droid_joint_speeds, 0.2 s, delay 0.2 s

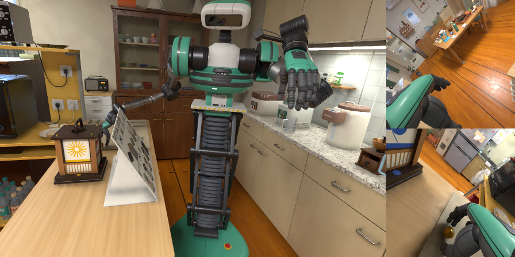R joints -46 11 52 101 24 -44 29, 69 -638 869, 0 0 -100, 38 -92 0, 42, tips 15 18 124, 24 75 125, 6 75 125, -10 40 66, -21 39 60. L joints 62 33 -35 103 41 -103 37, 535 167 1268, 0 0 -100, -100 0 0, 96, tips 15 12 123, 21 -106 124, 4 -106 125, -13 -107 122, -28 -104 102. Torso joints 435. Base. Camera 1145 -35 1367, -95 -8 -32, -10 99 6

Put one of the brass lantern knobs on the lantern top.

[0.00, 0.00, 0.00, 0.00, 0.00, 0.00, 0.00, 0.67, 0.000, 0.000, 0.000, 0.000, 0.000, 0.000, 0.000, -0.005, 0.000, 0.000, 0.000, 0.000, 0.000, 0.000, 0.000, 0.00, 0.00, 0.00, 0.00, 0.00, 0.00, 0.00, 0.00, 0.000, 0.000, 0.000, 0.000, 0.000, 0.000, 0.000, 0.000, 0.000, 0.000, 0.000, 0.000, 0.000, 0.000, 0.000, 0.000, 0.000, 0.000, 0.00]
